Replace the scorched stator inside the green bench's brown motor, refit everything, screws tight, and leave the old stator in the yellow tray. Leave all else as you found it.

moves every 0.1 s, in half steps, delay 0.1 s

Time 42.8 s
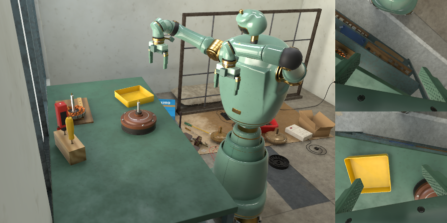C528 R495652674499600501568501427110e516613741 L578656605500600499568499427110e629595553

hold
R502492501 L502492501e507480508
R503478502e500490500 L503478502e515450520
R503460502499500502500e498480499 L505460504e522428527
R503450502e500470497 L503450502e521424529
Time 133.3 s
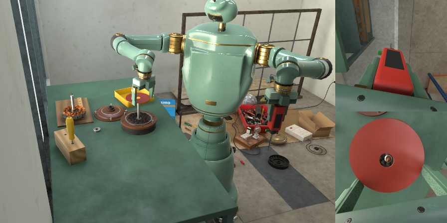C528 R477669597492600506564500577108e443614655 L615651523500600500600500509042e670610569

R419492516
R414494516
R412494518
R412494518
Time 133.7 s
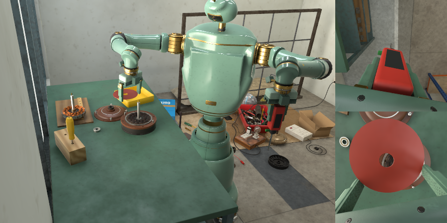C528 R460667600493600506564500577108e441614664 L615651523500600500600500509042e670610569

R414496516
R414498516
R414498516499500502500
R415500518
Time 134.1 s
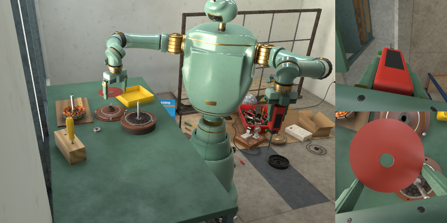C528 R441666604493600507564500577109e440616671 L615651523500600500600500509042e670610569

R415502518
R415504518
R414506516
R415508515499500502500
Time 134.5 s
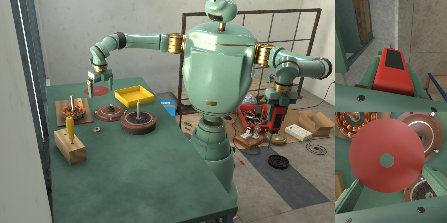C528 R423667607493600507563499577109e440617674 L615651523500600500600500509042e670610569

R418510514
R415510515499500502500
R415510515e502498478
R419510516
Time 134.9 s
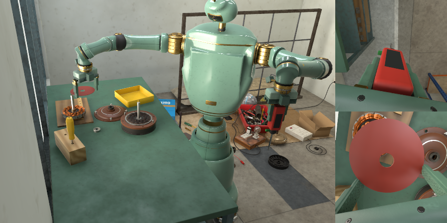C528 R404669610493600506563499577109e440618672 L615651523500600500600500509042e670610569

R433506511
R453504509
R475502503
hold
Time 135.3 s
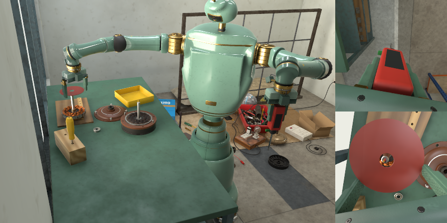C528 R391670613493600506563500577109e441618666 L615651523500600500600500509042e670610569

hold
hold
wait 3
R500498500
hold
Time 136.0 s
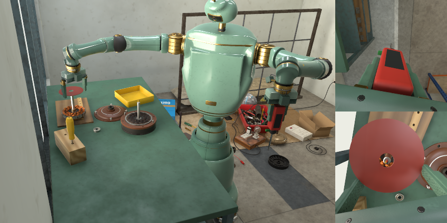C528 R391670613492599506563500577109e441618665 L615651523500600500600500509042e670610569

hold
R500500500
hold
R501504498
R504514495
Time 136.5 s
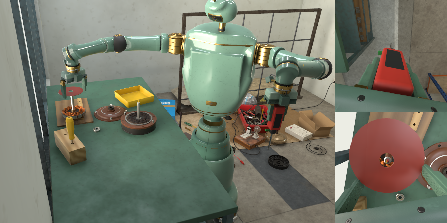C528 R391671612492599506563500577109e441618665 L615651523500600500600500509042e670610569

R507524495
R504528498
R500534500
R499544502
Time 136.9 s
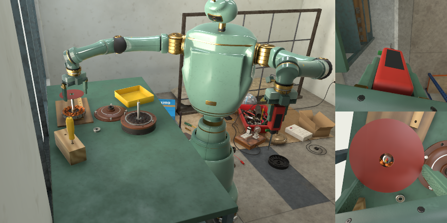C528 R391675611492599507563500577109e441620664 L615651523500600500600500509042e670610569

R502552501
R502556501
R500552500
R499544502
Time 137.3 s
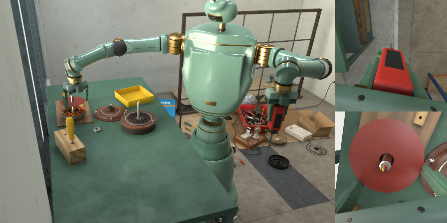C528 R391686611492599507563500578109e441624663 L615651523500600500600500509042e670610569

R500530503
R502514501
hold
R500498500500502500500
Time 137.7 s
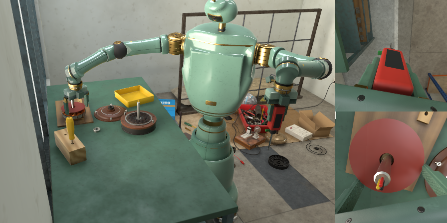C528 R391693611492600506563500578109e441626663 L615651523500600500600500509042e670610569

hold
hold
R504506501
R507512501
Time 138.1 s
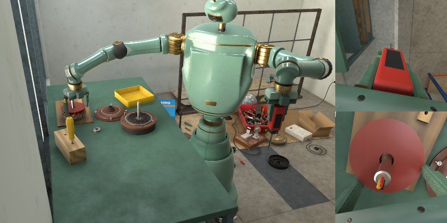C528 R391693611492600506564500577109e441626662 L615651523500600500600500509042e670610569

R506512499
R500510500
R498506503
R496502505500500500510
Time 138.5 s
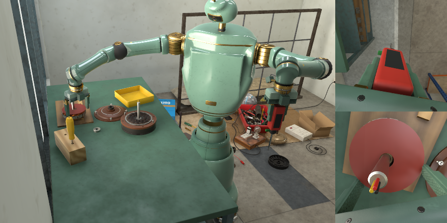C528 R392696611492599506564500577109e442627662 L615651523500600500600500509042e670610569

R496500505
hold
hold
hold
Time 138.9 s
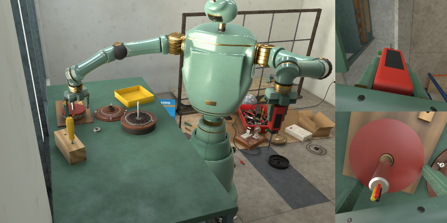C528 R391696611492599507564500577110e442628662 L615651523500600500600500509042e670610569

hold
R504488498
R508476496499500502497
R513460493496502499500
